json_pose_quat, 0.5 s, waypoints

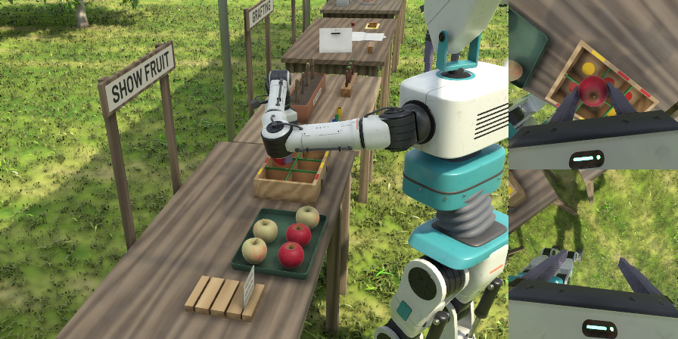R 377 -341 326, 0 0 -100, 0 -100 0, 128. L 515 255 120, -1 0 -100, 99 -11 -1, 66. Base. Camera -846 1275 926, 74 -50 -45, -57 -82 -4
{"right": {"position": [0.377, -0.341, 0.326], "rotation": [0.001, 1.000, 0.000, 0.000], "gripper": 0.128}, "left": {"position": [0.515, 0.255, 0.120], "rotation": [0.005, -0.746, -0.665, 0.005], "gripper": 0.066}, "base": [0.000, 0.000, 0.000]}

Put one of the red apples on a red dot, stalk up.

{"right": {"rotation": [0.000, 1.000, 0.000, 0.000]}, "left": {"position": [0.620, 0.154, 0.116], "rotation": [0.001, -0.747, -0.665, 0.001], "gripper": 0.061}}
